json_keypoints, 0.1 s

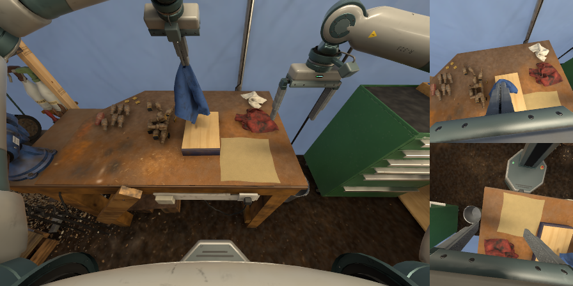R 538 -272 303, 0 0 -100, 0 100 0, 128. L 680 102 429, 51 -1 -86, -1 -100 0, 2. Base. Head 0 50. Camera 133 -1 640, 64 0 -77, 0 -100 0
{"right": {"points": [537.9, -272.6, 423.0, 537.6, -346.4, 302.9, 537.6, -198.4, 303.1]}, "left": {"points": [618.9, 103.3, 532.7, 679.6, 91.5, 429.2, 679.7, 113.3, 429.1]}, "base": [0.0, 0.0, 0.000], "head": [0.001, 0.873]}

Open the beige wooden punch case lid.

{"left": {"points": [587.4, 154.2, 543.7, 647.4, 143.7, 439.8, 647.5, 163.7, 439.8]}, "base": [0.0, 0.1, 0.000], "head": [0.004, 0.873]}
